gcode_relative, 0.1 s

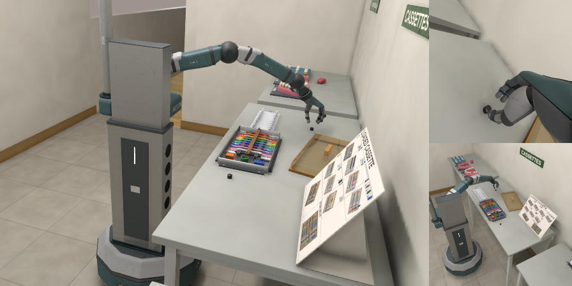R 354 -728 53, 2 -5 -100, 35 -93 5, 30, tips 15 24 124, 21 69 125, 4 69 125. Base. Camera -1438 -691 656, 88 23 -41, 28 -96 7

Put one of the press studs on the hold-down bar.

G91 G1 X0.2 Y0.7 Z-9.4 A0.0 B0.0 C0.0 S29.8
